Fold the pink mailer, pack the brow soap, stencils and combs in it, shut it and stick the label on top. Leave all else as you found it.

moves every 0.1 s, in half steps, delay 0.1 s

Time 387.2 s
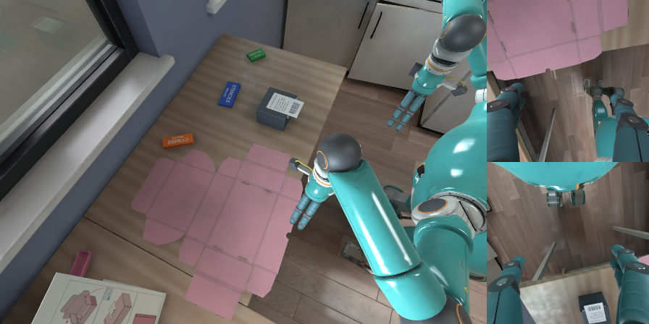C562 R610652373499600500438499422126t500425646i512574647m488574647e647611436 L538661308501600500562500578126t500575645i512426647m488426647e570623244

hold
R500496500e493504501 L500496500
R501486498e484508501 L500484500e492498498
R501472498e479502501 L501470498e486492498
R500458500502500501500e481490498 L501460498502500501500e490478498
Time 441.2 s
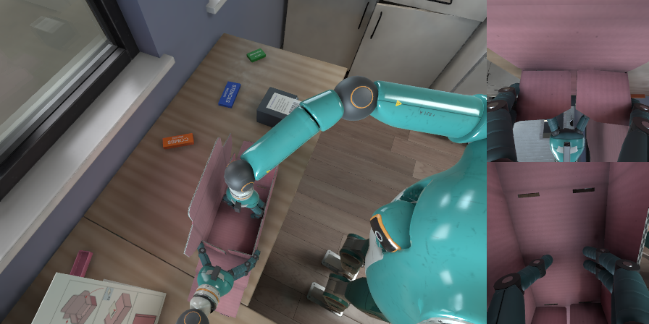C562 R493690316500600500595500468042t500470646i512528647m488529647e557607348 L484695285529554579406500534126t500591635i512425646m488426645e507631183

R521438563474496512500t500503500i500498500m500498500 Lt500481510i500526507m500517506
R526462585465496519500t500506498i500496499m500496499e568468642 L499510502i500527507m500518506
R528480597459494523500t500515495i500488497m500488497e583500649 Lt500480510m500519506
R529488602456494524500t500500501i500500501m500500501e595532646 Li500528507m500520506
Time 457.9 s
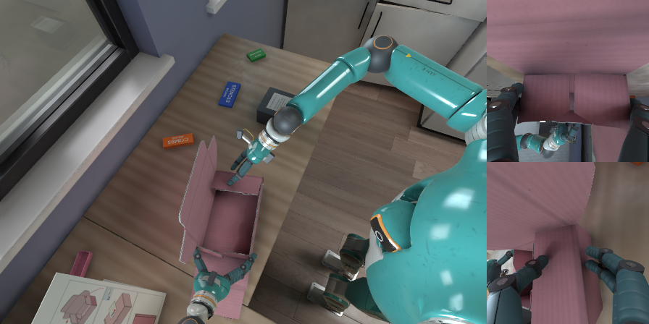C562 R485682337438571467517553583057t500461646i512535647m488535647e584624394 L481696282524554580404500529126t500592634i512426646m488423645e507630182

Rt500504500i500497500m500496500 L501500503500498500500i500501501m500502501
Rt500507499i500495499m500494499 L499500502t500500501
hold
Rt500506499
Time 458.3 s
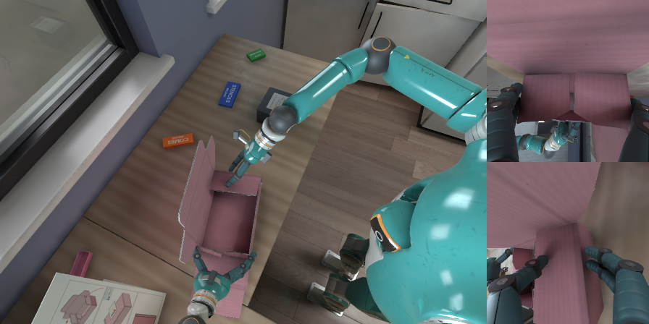C562 R485682337439572467517553583055t500462646i512533646m488536647e584624394 L481696282524554580404500529126t500592634i512425646m488422645e507630182

Rt500505499i500497500m500493499 Lt500499500
R498502499
R489504506504496497500t500504500
R477504511507490494500
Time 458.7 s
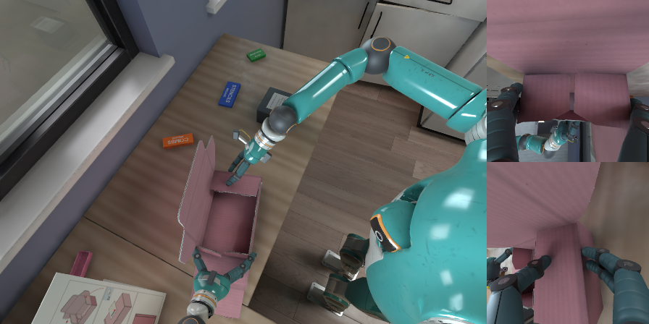C562 R485682337439572467517553583048t500467644i512529646m488535646e583625393 L481696282524554580404500529126t500592634i512425646m488422645e507630182

R477508502522490490500t500502500m500494500
R487516490539492483500 Li500501500
R494520484548496483500
R498524486549498490500t500502500i500498500m500496500
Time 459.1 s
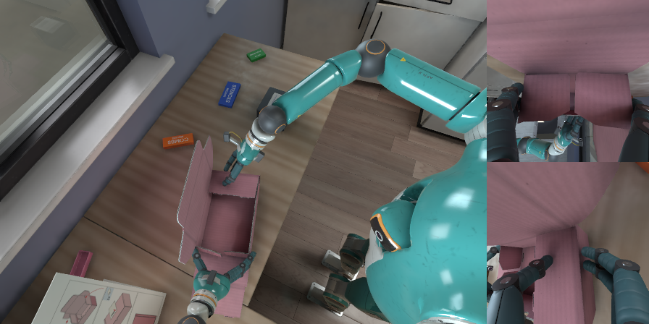C562 R481684337449583478515534593043t500469644i512528646m488531646e574619384 L481696283524554581404500528126t500593633i512426647m488423645e507630182

R500526491543500494500t500504500i500497500m500494500
R500528496536500495500t500505500i500496500
R500528500526500497500i500495499m500494499
R501526503517502497500t500503500i500493499m500493499
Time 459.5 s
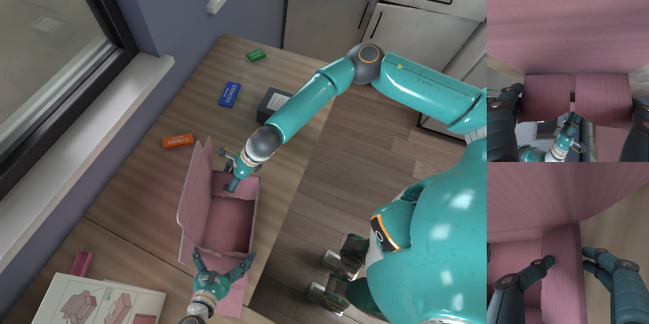C562 R481688336453588500515508599039t500472644i512528646m488529647e568616377 L481696282524554581404500528126t500593633i512426646m488423645e507630182

R502522505508502497500t500503500i500492499m500493499
R502520505502500496500t500504499m500494499
R502520505500500496500t500506499i500493499m500494499
R500520504503500495500t500507499i500493499m500494499
